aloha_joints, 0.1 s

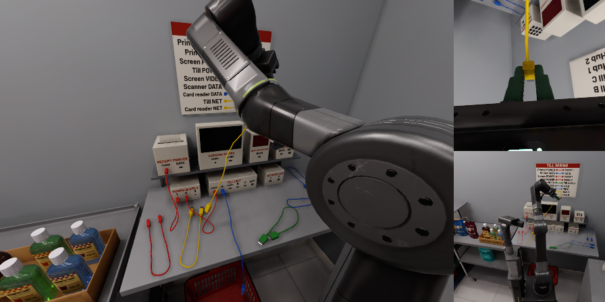R joints -94 21 35 -47 103 55, 233 458 1401, 70 23 -67, -32 95 0, 15. Torso joints 350. Base. Head 60 24. Camera -124 82 1426, 46 79 -41, 86 -51 0
[-1.637, 0.358, 0.611, -0.823, 1.801, 0.960, 0.13, 0.350, 0.000, 0.000, 0.000, 1.041, 0.419]

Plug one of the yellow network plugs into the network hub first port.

[-1.637, 0.357, 0.614, -0.823, 1.800, 0.962, 0.00, 0.350, 0.000, 0.000, 0.000, 1.038, 0.420]
